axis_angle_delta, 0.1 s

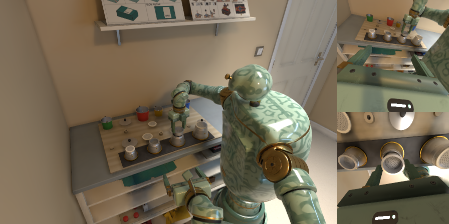R 356 -229 981, 0 0 -100, -88 -48 0, 61. L 401 181 1089, 16 -94 -32, -98 -17 2, 110. Base. Camera 487 629 1637, -7 -84 -53, -100 8 0

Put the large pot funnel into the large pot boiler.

right position: 0.1 0.0 -0.4; gripper: 5.1
left position: 0.0 0.0 0.0
base: 0.0 0.0 0.0
